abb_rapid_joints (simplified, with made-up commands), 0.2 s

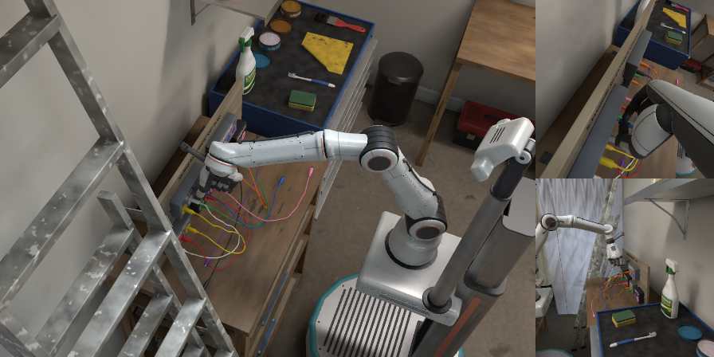R joints -21 28 77 -46 83 103, 721 174 193, 29 33 -90, -1 -94 -34, 0, tips 26 52 155, 26 78 157, 9 64 88, -14 61 79, -32 60 72. Torso joints 517. Base. Camera 177 1174 1737, 20 -58 -79, -92 -38 5
MoveAbsJ [-20.9,28.1,77.4,-46.5,82.8,102.9], v10, fine, tool0;
g_MoveTo 0.0;
Set_thumb [25.8,52.4,154.7];
Set_index [26.3,78.0,156.9];
Set_middle [9.5,64.3,88.5];
Set_ring [-14.4,61.4,78.7];
Set_little [-31.5,59.8,71.5];
Set_torso [516.8];
Set_base [0.0,0.0,0.0];

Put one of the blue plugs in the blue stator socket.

MoveAbsJ [-20.8,28.3,76.9,-46.6,83.1,102.5], v20, fine, tool0;
Set_thumb [29.7,77.3,139.8];
Set_index [31.1,55.0,141.4];
Set_middle [9.5,63.3,90.4];
Set_ring [-14.4,60.9,80.2];
Set_little [-30.5,58.9,73.0];
Set_base [0.1,0.0,0.0];
